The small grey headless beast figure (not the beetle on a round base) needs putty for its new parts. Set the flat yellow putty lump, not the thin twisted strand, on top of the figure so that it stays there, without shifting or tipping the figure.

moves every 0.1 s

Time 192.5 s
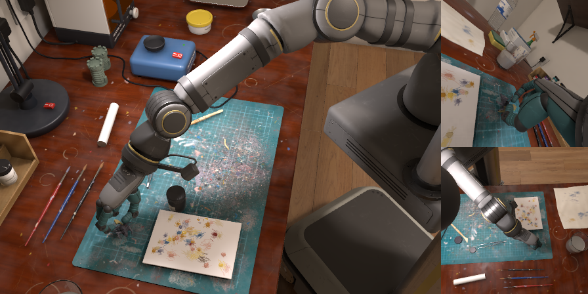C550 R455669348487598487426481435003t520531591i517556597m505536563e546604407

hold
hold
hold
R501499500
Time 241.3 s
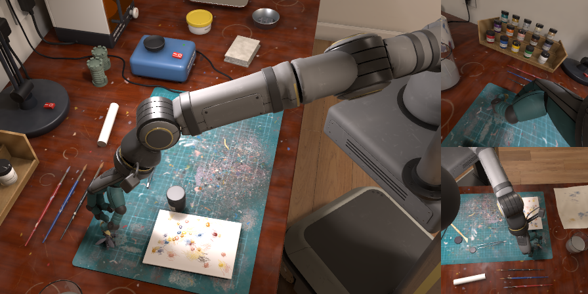C550 R453666347504589455408521533001t545529586i516550591m506536562e552609380

hold
Rt496500501i501498500
hold
Rt496500501
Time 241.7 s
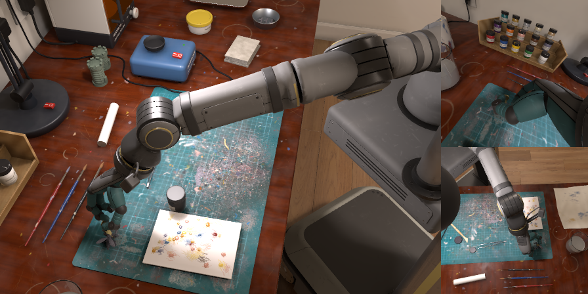C550 R453666347504589455408521533000t542529587i516548591m506536562e552609380

Rt496499501i500498500
Rt496499501i500498500
Ri500499501
Rt496500501
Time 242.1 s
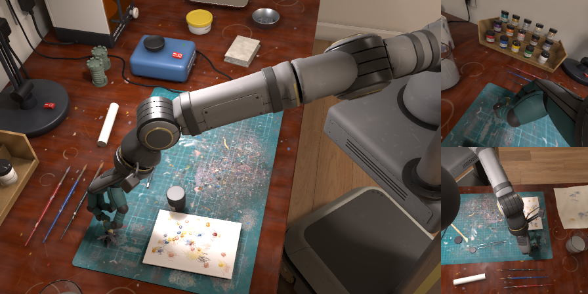C550 R453666347504589455408521533000t538528588i516546592m506536562e552609380

Rt496500501
Rt496500501i500501501
Rt496500501
Rt496500501
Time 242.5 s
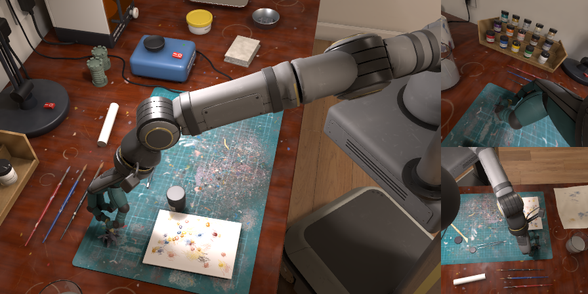C550 R453666347504589455408521533001t533528589i516547593m506536562e552609380

Rt496500501i500500501
Rt496500501
Rt496500501i500500501
Rt496501500i500501501
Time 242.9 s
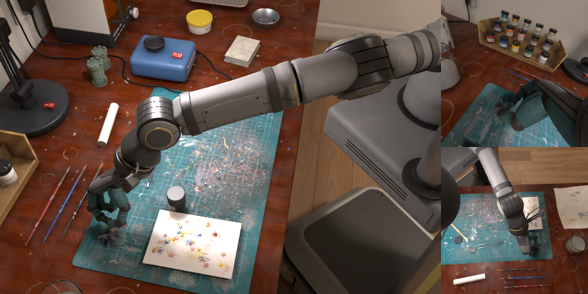C550 R453666347504589455408521533001t528528590i516547594m506536562e552609380

Rt496501500
Rt496501500i500501501
Rt496500500
Rt496500500
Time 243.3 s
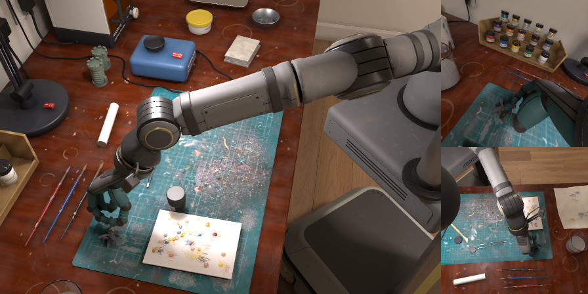C550 R453666347504589455408521533001t523529590i516548595m506536562e552609380

Ri501501501
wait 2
Ri500501501
Ri500501501
hold
Ri500501501
hold
Ri500501501
hold
Ri500501501
hold
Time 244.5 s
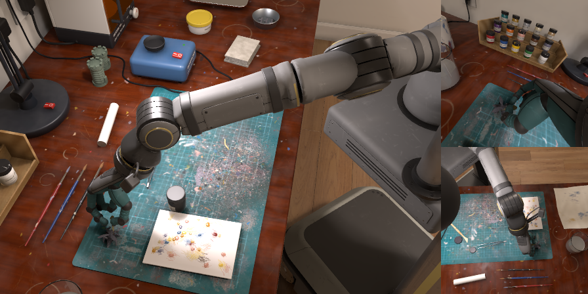C550 R453666347504589455408521533002t520529590i517551598m506536562e552609380

Ri500501501
Ri501498500
hold
Ri500498500
Ri500498500
hold
Ri500498500
Ri500498500
hold
Ri500498500
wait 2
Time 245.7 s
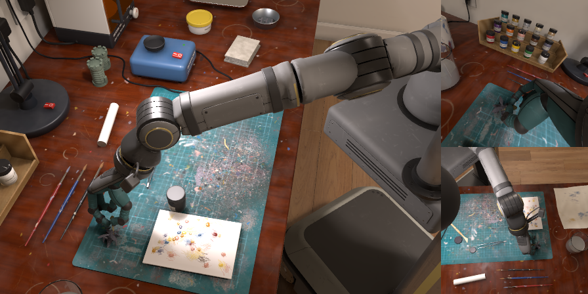C550 R453666347504589455408521533000t520529590i518546599m506536562e552609380

R501498500
Ri500500501
R502497500
R502497500
R502497500i500501501
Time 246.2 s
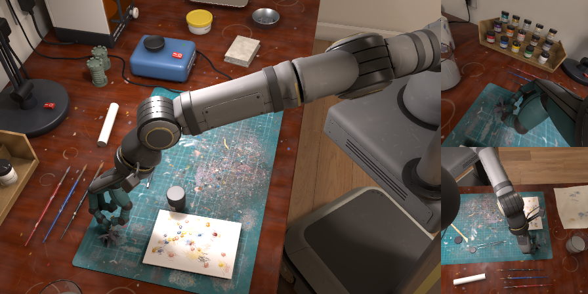C550 R453666346504589455408521533000t520529590i518546600m506536562e552608380

R502497499
R502497499
R503497499i500501501
hold
